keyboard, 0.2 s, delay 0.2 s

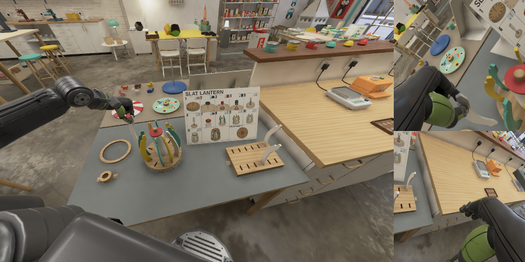R 422 212 133, 1 100 1, 53 -1 85, 96, tips 15 -12 123, 21 106 124, 4 106 125, -13 107 122, -28 104 102. L -286 374 433, 1 100 5, -30 5 -95, 0, tips 15 -38 124, 16 -53 126, 6 -45 62, -10 -43 56, -22 -42 51. Base. Head 17 46. Camera 1409, 0 72 70, 100 0 0

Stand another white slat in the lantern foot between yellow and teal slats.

L> d18 f8 s1 i1
